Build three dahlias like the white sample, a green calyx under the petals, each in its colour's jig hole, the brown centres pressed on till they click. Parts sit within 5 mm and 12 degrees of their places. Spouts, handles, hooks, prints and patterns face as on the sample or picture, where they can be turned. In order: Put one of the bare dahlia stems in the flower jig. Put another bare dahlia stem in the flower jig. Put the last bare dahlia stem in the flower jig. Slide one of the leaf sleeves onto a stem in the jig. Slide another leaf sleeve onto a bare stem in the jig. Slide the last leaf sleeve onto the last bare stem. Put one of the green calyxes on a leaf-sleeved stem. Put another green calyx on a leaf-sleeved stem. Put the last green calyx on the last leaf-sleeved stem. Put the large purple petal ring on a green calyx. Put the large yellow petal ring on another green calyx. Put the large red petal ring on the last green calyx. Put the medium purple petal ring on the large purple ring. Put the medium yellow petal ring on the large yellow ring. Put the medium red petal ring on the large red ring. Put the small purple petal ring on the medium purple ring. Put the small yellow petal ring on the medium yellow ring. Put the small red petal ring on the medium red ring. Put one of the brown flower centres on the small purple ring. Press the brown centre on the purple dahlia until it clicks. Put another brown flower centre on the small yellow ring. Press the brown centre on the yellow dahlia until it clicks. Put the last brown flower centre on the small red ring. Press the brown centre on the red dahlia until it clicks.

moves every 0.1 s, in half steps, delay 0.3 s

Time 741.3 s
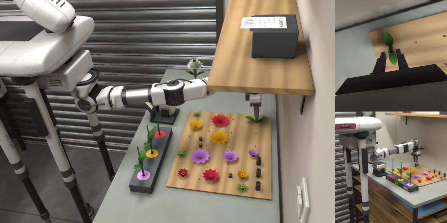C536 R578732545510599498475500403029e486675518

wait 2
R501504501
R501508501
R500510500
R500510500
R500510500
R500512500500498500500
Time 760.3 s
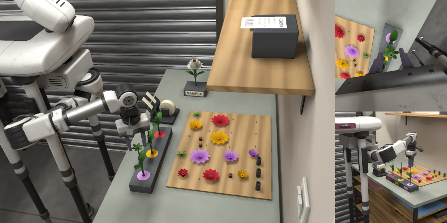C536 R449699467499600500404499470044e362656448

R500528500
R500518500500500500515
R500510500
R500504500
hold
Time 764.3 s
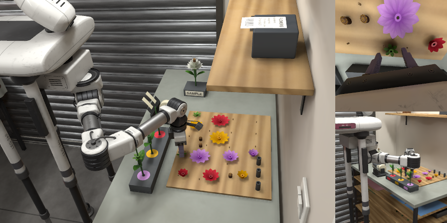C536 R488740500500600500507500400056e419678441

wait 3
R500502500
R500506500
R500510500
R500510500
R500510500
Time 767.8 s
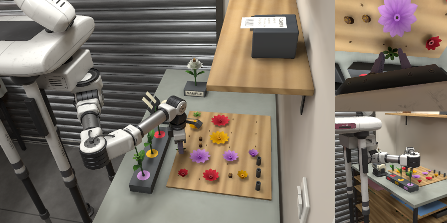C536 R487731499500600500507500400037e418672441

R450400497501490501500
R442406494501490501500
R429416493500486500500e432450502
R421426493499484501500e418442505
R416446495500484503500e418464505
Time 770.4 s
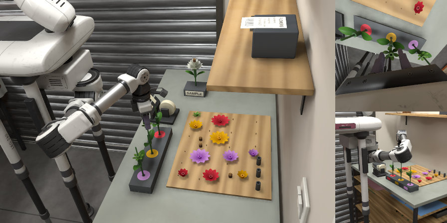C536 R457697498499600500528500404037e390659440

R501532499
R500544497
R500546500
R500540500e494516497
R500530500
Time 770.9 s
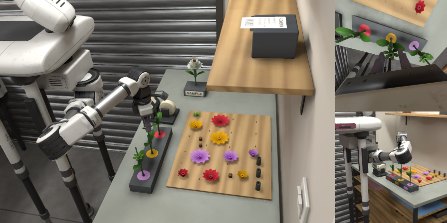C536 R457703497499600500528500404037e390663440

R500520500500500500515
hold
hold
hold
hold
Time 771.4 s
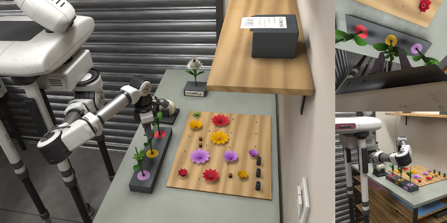C536 R457710497499600500528500404037e389666439

hold
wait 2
R499488499
R499470499
R500440500
R506420503500502500503
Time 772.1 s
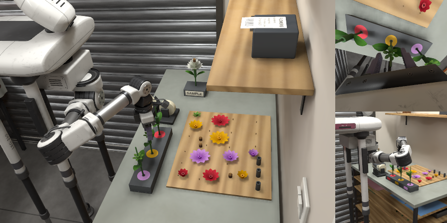C536 R457709497499600500528500404052e389665439

R526432519500510500500
R549462539500520500500e564438514
R569502555500528500500e587440519
R579532562500534500500
R581548569500536500500
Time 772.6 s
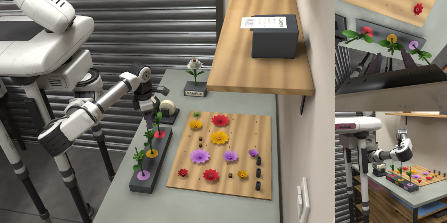C536 R461694501500600500521500402055e396655441

R579550573500536500500
R577550576500536497500e622510534
R574552579500538497500e621522538
R568554585501538499500e614518546
R564552586501538499500
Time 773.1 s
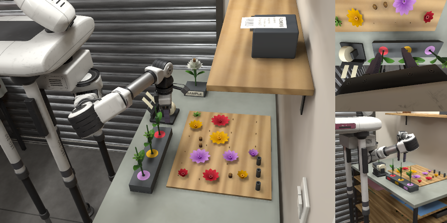C536 R481704518499600499491499400055e424647448

R559552589501536499500
R556552592501536499500
R550552595500536500500
R547552598499536499500
R542552601500536497500
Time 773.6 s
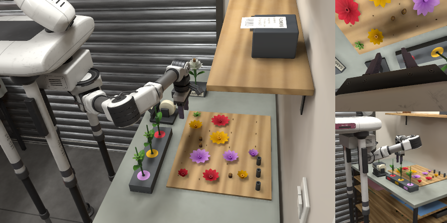C536 R497717539500600500460500408055e451650462

R538554600501536499500
R532560586501532499500
R524566567500524500500
R514558541500514500500
R506542517
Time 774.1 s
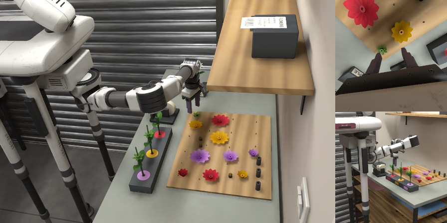C536 R508730563500600500434500425055e471655483

R500522503
R500508500501500499500
hold
hold
hold
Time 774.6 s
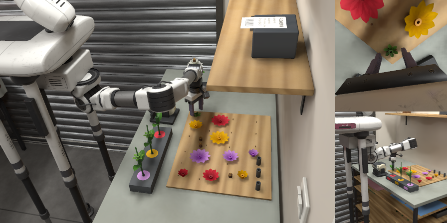C536 R510739568500600500429500429055e475660488

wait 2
R500502500
R500506500
R500510500
R500510500
R501510501
R501510501
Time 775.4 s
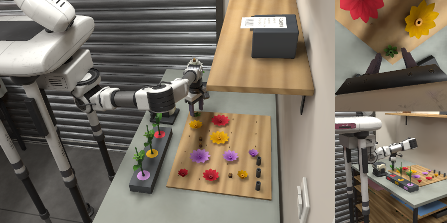C536 R510740568500600500429500429055e475660488

R500510500500498500497
R500510500
R500508500
hold
hold
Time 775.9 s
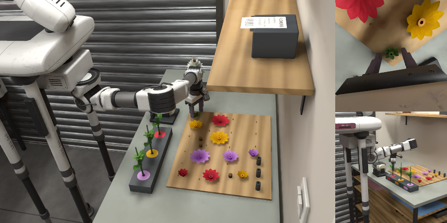C536 R510743568500600500430500429055e476662488

R500498500500500500497
hold
R500500500500500500497
hold
R500500500500500500497
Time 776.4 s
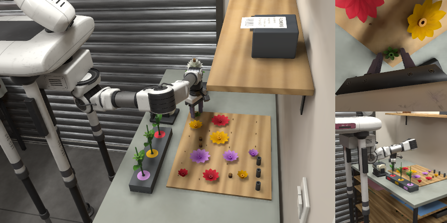C536 R510743569500600500430500429049e476662488

hold
R500500500500500500497
hold
R500500500500500500497
hold
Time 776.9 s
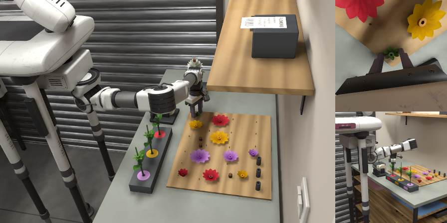C536 R510743569500600500430500429040e476662488

R500500500500500500497
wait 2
R500488500
R499472499
R496448490
R488430480
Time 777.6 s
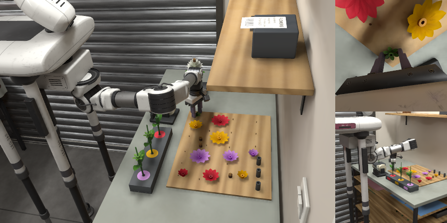C536 R510743569500600500430500429037e476661488

R476420461
R466420446
R459424433
R457426432e443488429
R456426430e440498429
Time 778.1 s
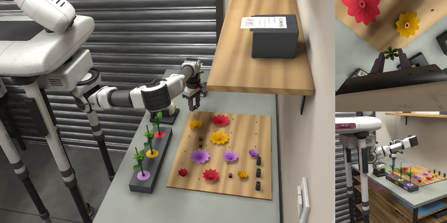C536 R506726562500600500430500429037e469652480

R455428432
R449428432
R443430435
R438434438
R432440441
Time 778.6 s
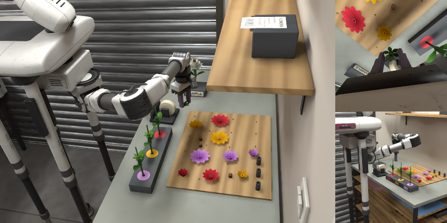C536 R494707545500600500430500429037e452647464

R422446448
R416452455
R414470468
R420488479500500503500
R449508490
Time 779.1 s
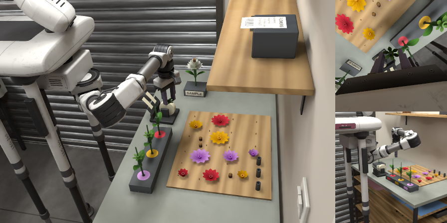C536 R475692531500600500430500429037e431643452

R476520496
R494518500
hold
hold
hold
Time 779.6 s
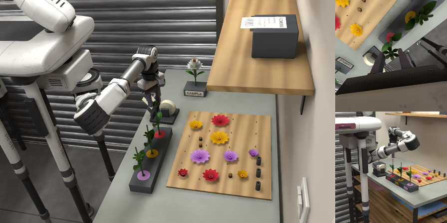C536 R464693528499600500430500429037e423646448

R501502501
R501506501500502500500
R501510499
R501512499500502500500
R500512500
R500510500
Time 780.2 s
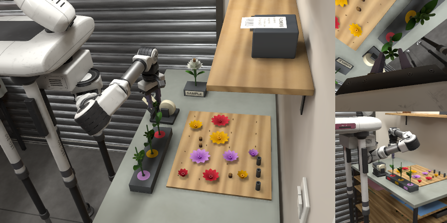C536 R464695528499600500429499429037e423646448

R500506500
hold
hold
R500508500
R500518500
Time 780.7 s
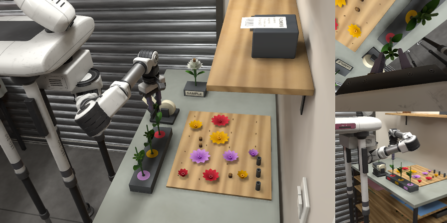C536 R464697528499600500429499429037e423647448

R500534500
R501544499
R500546500
R500540500e503510497
R500528500e501504499
R500518500500500500515
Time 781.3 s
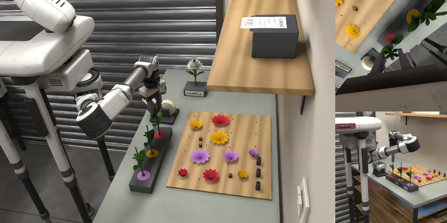C536 R464704528499600500429499430037e424650447

R500510500
hold
hold
hold
hold
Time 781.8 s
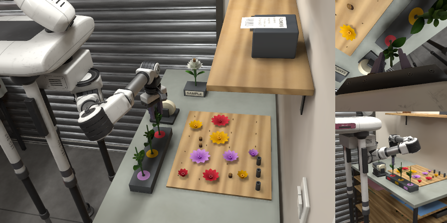C536 R465710528499600500429499430037e425651447

hold
hold
hold
hold
R500488500
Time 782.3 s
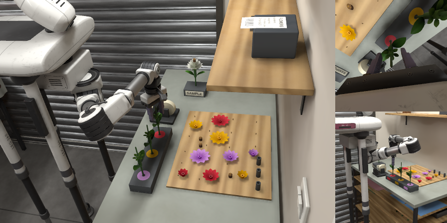C536 R465710528499600500429499430052e425651447

R500472500
R500446500
R503428497
R519434485500498500500
R536460471500494500540
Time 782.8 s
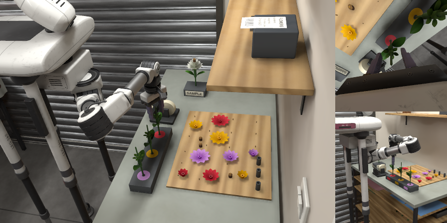C536 R465706528499600500429499430052e424649447

R554504458500492500540
R565542449500490500540
R568564446500488500540
R569568445499488499540
R571568446499488499540
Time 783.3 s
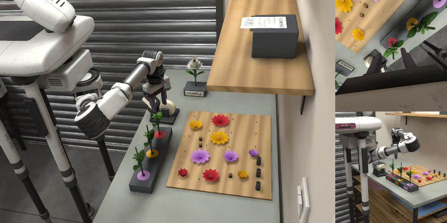C536 R472697521499600500432499427052e423651446

R571568446499488499500e511540494
R571568446500488497500e513538498
R569568445500490497500
R569568445500490497500
R570570448499490499500
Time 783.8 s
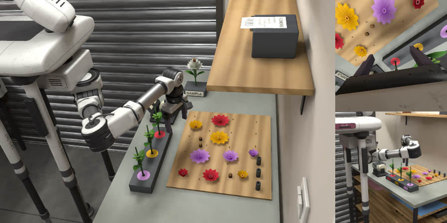C536 R490714507499600500440499420103e426663444

R557572458499490499500
R542572468499492499500
R522560483
R510540493
R503520500
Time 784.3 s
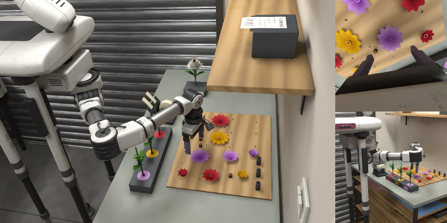C536 R505731494499600500447499415103e430673445

hold
hold
hold
hold
hold
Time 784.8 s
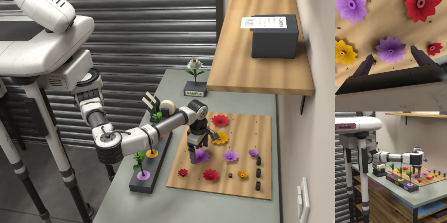C536 R507739493500600499448499415103e431675445

hold
R500502500
R500504500
R500508500
R500510500
R500510500
R500510500
R500508500501500499497
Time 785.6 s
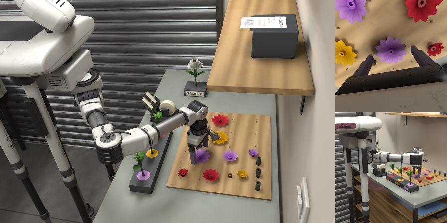C536 R507740493500600499448499415103e431676445

R500508500
R500506500
hold
R500500500499500501497
hold
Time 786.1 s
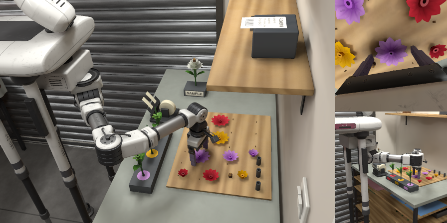C536 R507742493501600500448500415100e431677445

R500500500500500500497
hold
R500500500500500500497
hold
R500500500500500500497
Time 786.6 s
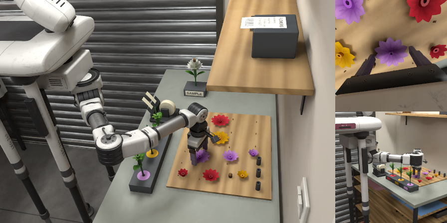C536 R507742493500600499448500415094e431677445

hold
R500500500500500500497
hold
R500500500500500500497
hold
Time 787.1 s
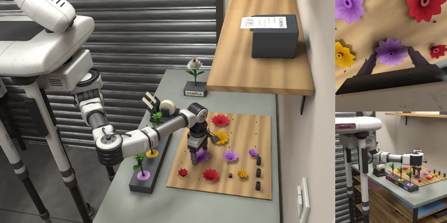C536 R507742493500600499448500415085e431677445

R500500500500500500497
hold
R500500500500500500497
hold
R500496500
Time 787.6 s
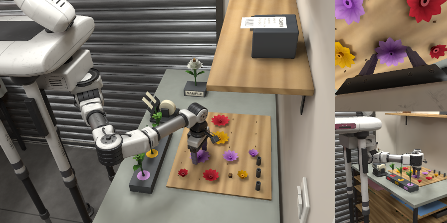C536 R507742493500600499448500415079e431677445

R500484500
R496466499
R487442493
R473424488
R453418477
R434422470
R426426465
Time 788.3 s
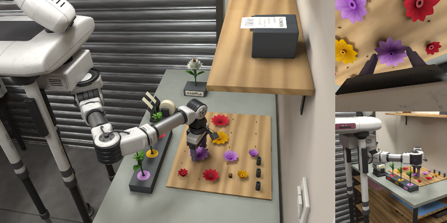C536 R506734492500600499448500415079e428671444

R424426463501498501500
R424428463
R423428465
R421430464
R418434461499498501500e404458508
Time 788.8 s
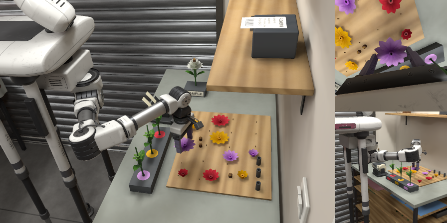C536 R489714484501600500448500414079e408663440

R416438461e397452515
R413442461e397468518
R411446460e397478524
R413458458e393474534
R418472461e400484535
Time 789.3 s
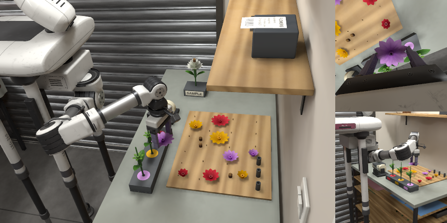C536 R468697475500600499449500414079e383654442

R433492469501498501500e424506524
R461512482
R484520493
R497516500
hold
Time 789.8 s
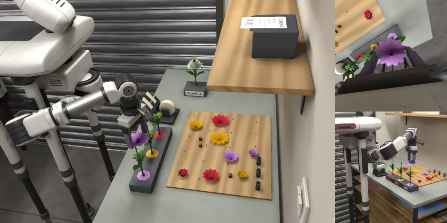C536 R448690467500600500450500413079e361653449

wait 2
R501500499
R501504499
R501510499
R500512500
R500512500
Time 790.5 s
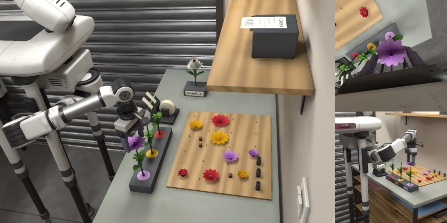C536 R447692466500600500450500413079e361654449

R501510501
R503510503
R506510503
R506510503
R506510503
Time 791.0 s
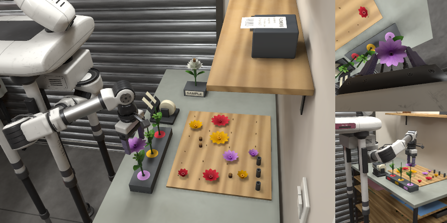C536 R448695466500600500450500413079e361656448

R503510503
R501510501
R501510501
R503512500
R501512499
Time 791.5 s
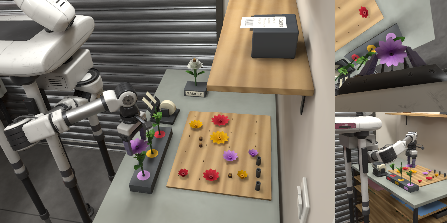C536 R449698467500600500450500413079e362657447

R500510500
R499510501
R500512500
R500512500
R500512500
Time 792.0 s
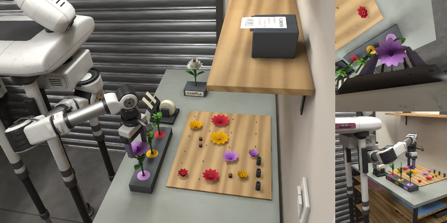C536 R449700467500600500450500413079e362658447

R500510500
R500510500
R500510500
R500510500
R500508500500500500515
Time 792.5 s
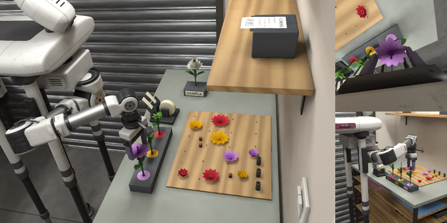C536 R449703467500600500450500413079e362659447

hold
hold
hold
hold
hold
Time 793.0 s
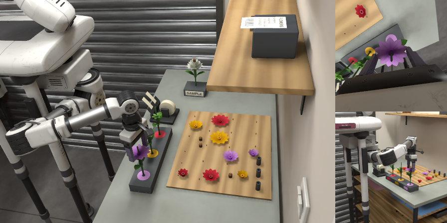C536 R449705467500600500450500413079e362660447

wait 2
R500488500
R500472500
R500444500
R506426503500500500509e512456508
R532438519
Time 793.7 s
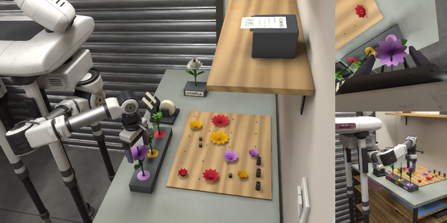C536 R449704467500600500450500413094e362659447

R559466540
R579500553
R586522557
R588536559
R589540557
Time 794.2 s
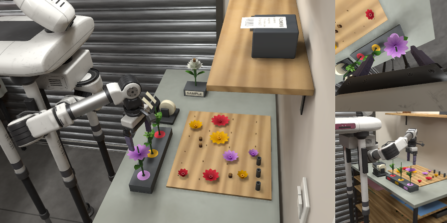C536 R457691472500600500450500413103e375649446

R588544556e608488500
R586546557e608492506
R585548556e606502510
R585550556
R585550556
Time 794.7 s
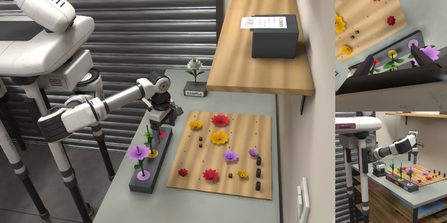C536 R479700486499600500450500413103e403646444

R585550556
R583550555
R583550555
R585550556501502499500
R585552556
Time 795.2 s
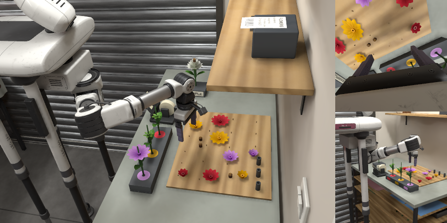C536 R501713500499600500450500413103e430650449

R583552555
R582552553499500499500
R569558544
R553564534
R530556518
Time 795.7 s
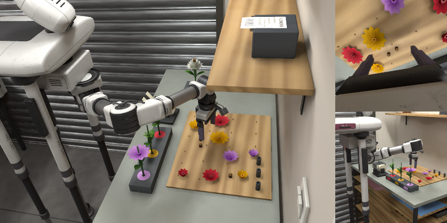C536 R522725514500600500449500414103e453658461

R513540507
R503520500
hold
hold
hold
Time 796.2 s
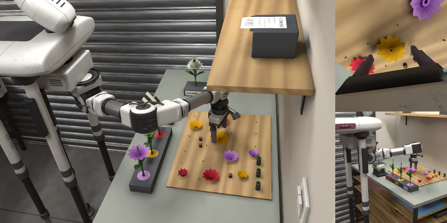C536 R532738520500600500449500414103e461665466

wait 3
R500502500
R500506500
R500508500
R500510500
R500510500
